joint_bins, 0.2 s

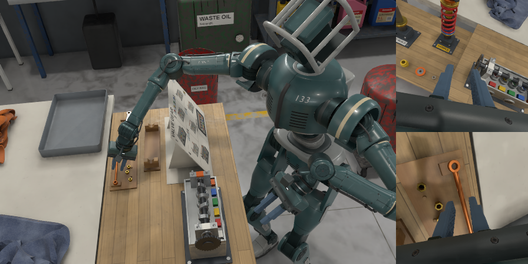R joints 89 49 -122 67 -98 47 -29, 588 -448 56, 31 -21 -93, 78 -51 37, 24. L joints 54 68 -36 134 -117 73 39, 464 228 333, 72 -26 -64, -34 -94 0, 29. Torso joints 434. Base. Camera 968 645 1257, -43 -59 -68, -78 63 -5

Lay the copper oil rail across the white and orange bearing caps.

120 123 130 116 132 122 122 57 128 128 128 128 128 128 128 68 128 128 128 128
